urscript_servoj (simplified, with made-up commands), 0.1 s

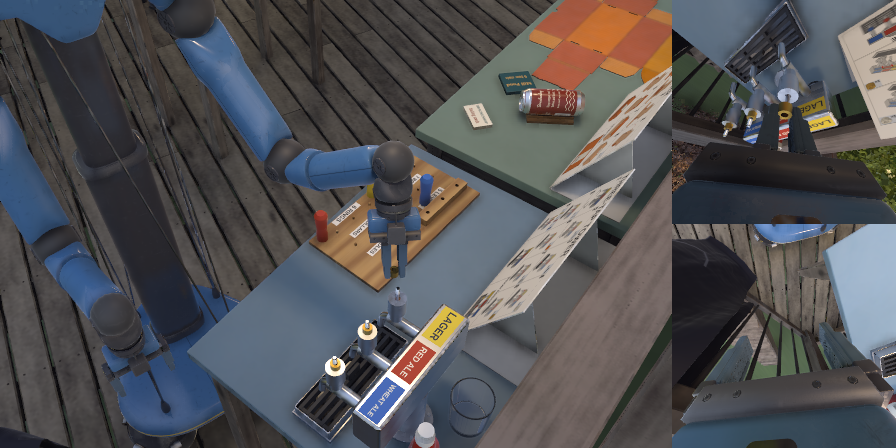R joints -7 9 104 0 -113 7, 478 -165 151, 0 0 -100, 0 100 0, 94. L joints 18 33 93 19 -109 -39, 638 330 307, 34 -20 -92, 49 87 -1, 18. Torso joints 833. Base. Camera 1244 -154 1341, -56 33 -76, 54 84 -4
right: servoj([-0.1272, 0.1588, 1.8128, -0.0006, -1.9713, 0.1270])
right: rq_move(0)
left: servoj([0.3205, 0.5796, 1.6259, 0.3261, -1.9097, -0.6813])
left: rq_move(207)
set_torso([0.833])
set_base([0.000, 0.000, 0.0000])

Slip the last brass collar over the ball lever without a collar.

right: servoj([-0.1276, 0.1574, 1.8158, -0.0003, -1.9726, 0.1276])
left: servoj([0.2950, 0.6406, 1.5632, 0.3194, -1.8901, -0.6574])
left: rq_move(214)
set_base([0.000, 0.000, -0.0001])
